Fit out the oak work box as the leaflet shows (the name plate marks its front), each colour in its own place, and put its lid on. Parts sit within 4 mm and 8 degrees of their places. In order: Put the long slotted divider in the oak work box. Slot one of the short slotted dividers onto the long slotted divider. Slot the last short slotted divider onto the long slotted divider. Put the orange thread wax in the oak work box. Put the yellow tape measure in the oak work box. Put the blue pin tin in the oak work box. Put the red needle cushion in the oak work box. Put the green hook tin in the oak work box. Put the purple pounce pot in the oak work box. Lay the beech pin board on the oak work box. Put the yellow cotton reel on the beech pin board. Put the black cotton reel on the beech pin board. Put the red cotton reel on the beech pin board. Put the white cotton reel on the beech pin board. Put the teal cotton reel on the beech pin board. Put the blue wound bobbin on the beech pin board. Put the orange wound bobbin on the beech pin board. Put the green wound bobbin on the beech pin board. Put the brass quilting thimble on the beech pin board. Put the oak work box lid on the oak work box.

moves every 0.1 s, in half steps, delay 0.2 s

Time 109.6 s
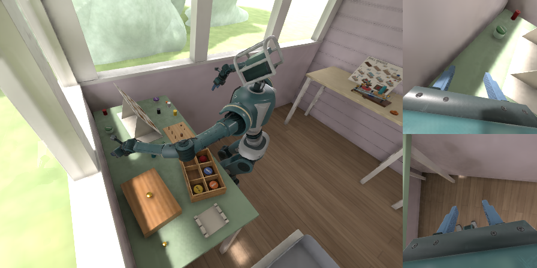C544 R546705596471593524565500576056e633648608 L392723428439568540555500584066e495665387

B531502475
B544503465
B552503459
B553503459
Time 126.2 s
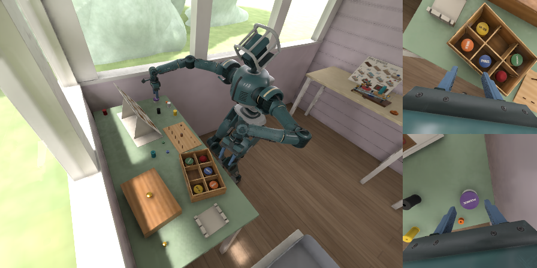C544 R421726586500600500453500588065e491656609 L549705403475593472426500568056e638658411

hold
R500516500
R498534499
R499542497
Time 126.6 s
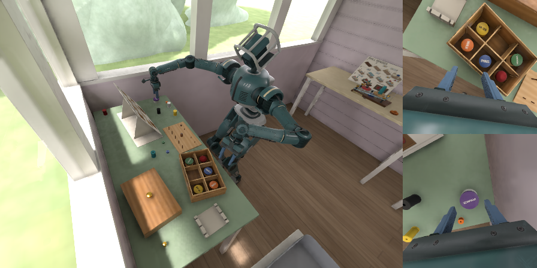C544 R421726586500600500453500588065e491656609 L549705403475593472426500568056e638658411

R499542497
R500534500
R500526500
R500514500
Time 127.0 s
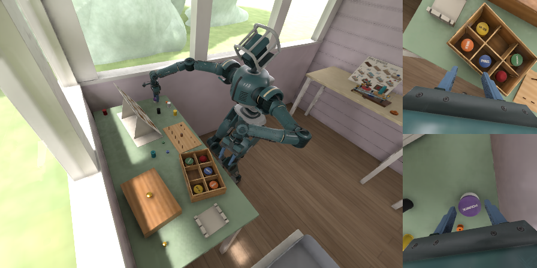C544 R421735586500600500453500588065e491660607 L549705403475593472426500568056e638658411

hold
hold
R500500500500500500460
R500500500500500500460
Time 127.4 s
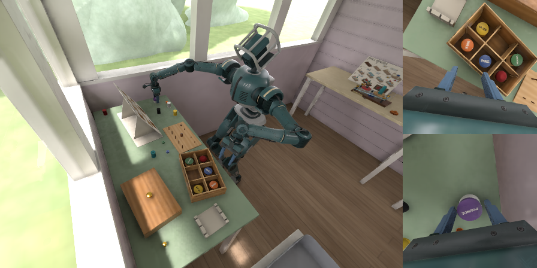C544 R421738586500600500453500588065e491662606 L549705403475593472426500568056e638658411

R500500500500500500460
R500500500500500500460
R500500500500500500490
R500500500500500500490
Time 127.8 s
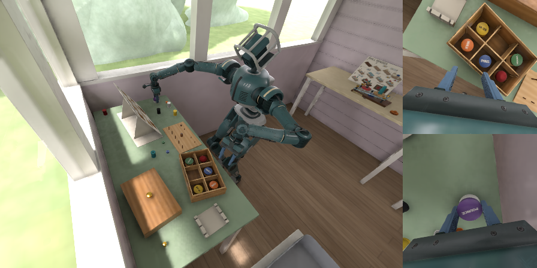C544 R421738586500600500453500588050e491662606 L549705403475593472426500568056e638658411

R500500500500500500490
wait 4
R500480500
R501456498500498500500
R509434489500492500500e504458516 Le500500500
R519422474498488499500
R535432451499488497500
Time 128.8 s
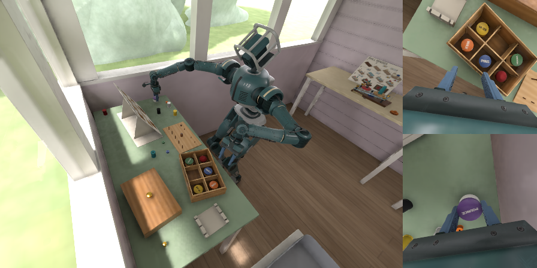C544 R421733586500600500453500588049e491660608 L549705403475593472426500568056e638658411

R546452432501488498500
R552474422500488500500
R557490417500488500500
R558498416498490499500
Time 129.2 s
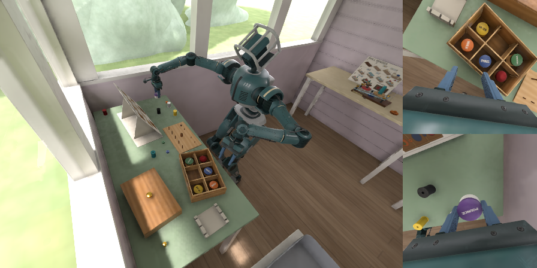C544 R429718574500600500444500583049e493649613 L549705403475593472426500568056e638658411

R557500413498490499500e494486478
R557500413500490500500
R556498415500490500500
R558498416498490499500
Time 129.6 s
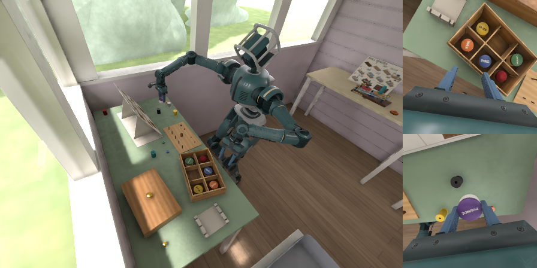C544 R441718557500600500438500578049e492647610 L549705403475593472426500568056e638658411

R558500416499490497500
R557500413501490498500
R557500413500490500500e492490445
R558500416500488500500e494490441
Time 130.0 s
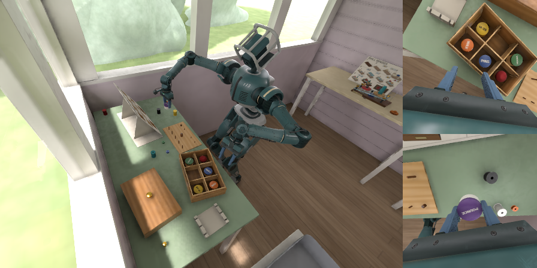C544 R454718538500600500432500573049e490646602 L549705403475593472426500568056e638658411

R558500416500488500500e496494438
R558500416500490500500e498498435
R556500415498490499500e502496432
R556500415498490499500
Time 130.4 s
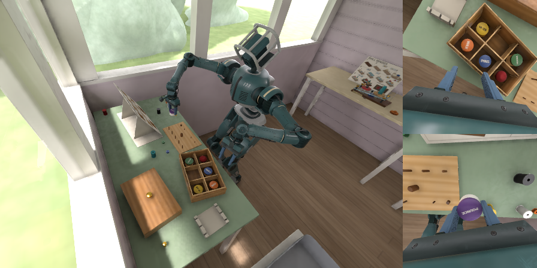C544 R467718519500600500426500567049e489644589 L549705403475593472426500568056e638658411

R556500415500490500500
R559500414499490502500
R559498414499490502500
R556498415500490500500
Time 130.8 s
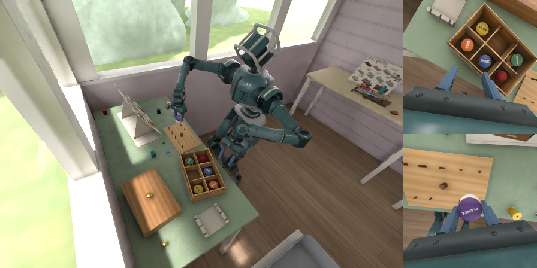C544 R479718500500600500421500561049e490644572 L549705403475593472426500568056e638658411

R556500415498490499500
R558500416498490499500
R557500417500490500500
R551500423499490502500
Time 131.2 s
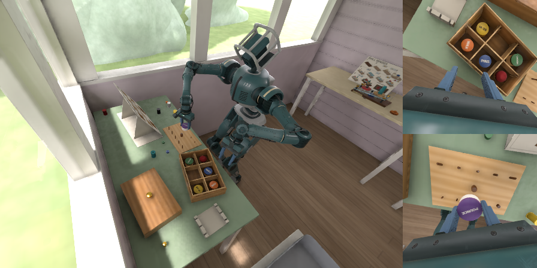C544 R492718481500600500416500555049e496646554 L549705403475593472426500568056e638658411

R544500435499492502500
R531498453498494499500
R520498470498496499500
R508500486
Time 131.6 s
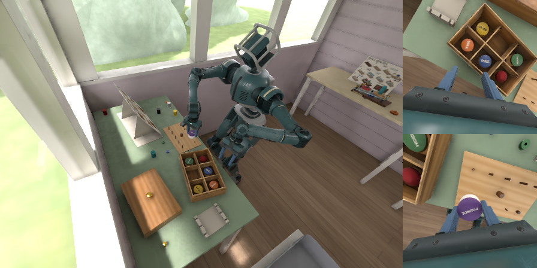C544 R504718464500600500413500549049e505649538 L550705403475593472426500568056e638658411

hold
hold
hold
R500500500
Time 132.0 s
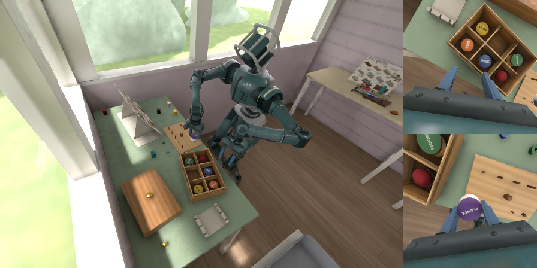C544 R507718460500600500412500547049e508650535 L549705403475593472426500568056e638658411

B501501500
B503505500
B506510500
B509516501
B512521501
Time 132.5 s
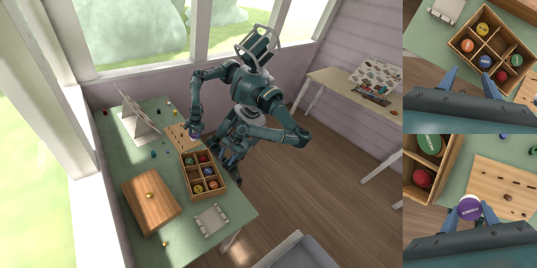C544 R507718459500600499412501547049e508650532 L549705402475593472426500568056e638658408

B514525501
B516528501
B518531502
B519533502
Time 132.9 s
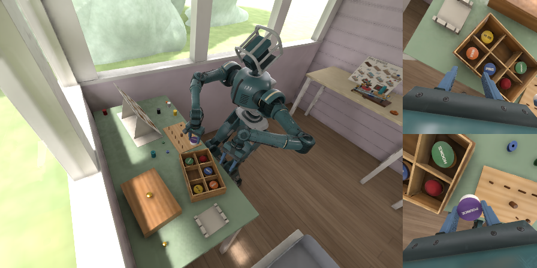C544 R507718449500600500412501547049e508650523 L550705392475593472426500567056e638658400

B520534502
B520535502
B520536502
B520535501
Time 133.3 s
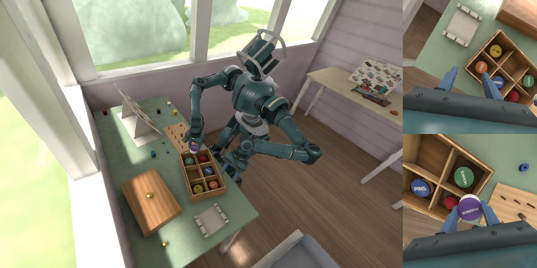C544 R507718429500600500411501547049e508650501 L551705373475593472426500567056e639658379

B519533501
B517530501
B515527502
B514524502
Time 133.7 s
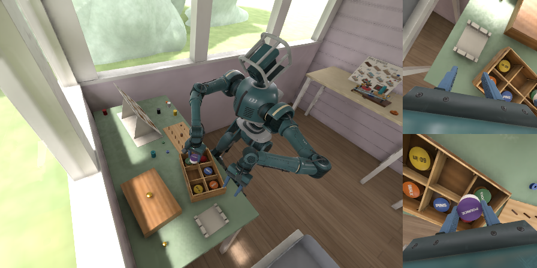C544 R508718413500600500411500546049e508650488 L552705357475593472425500567056e640658365

B511519501
B508514500
B505509500
B503504500
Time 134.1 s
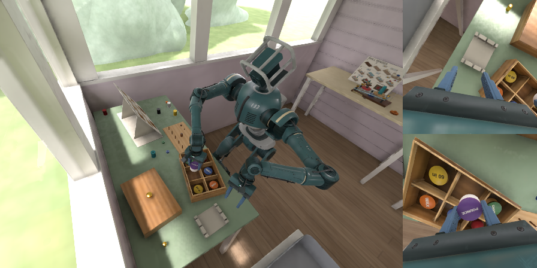C544 R509718400500600500411500546049e508650475 L552705344475593472425500566056e641658353

hold
hold
hold
hold
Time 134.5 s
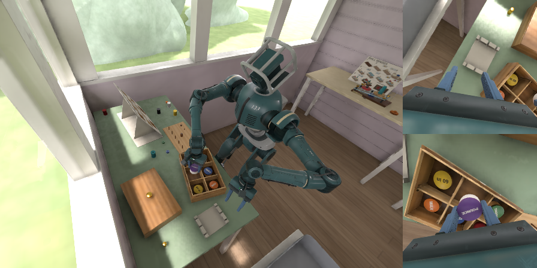C544 R508718398500600500411500546049e508650472 L552705341475593472425500566056e641658350

hold
hold
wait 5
R499518502
R498536503502500501500
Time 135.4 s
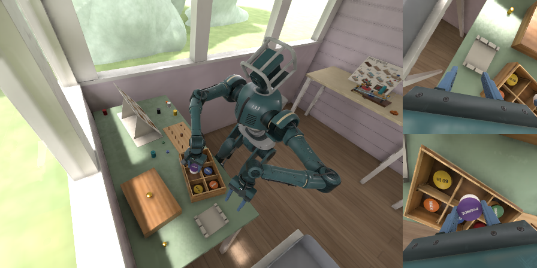C544 R508718398500600500411501546049e508650472 L552705341475593472425500566056e641658350

R496546502
R497548501
R500550500
R501548498
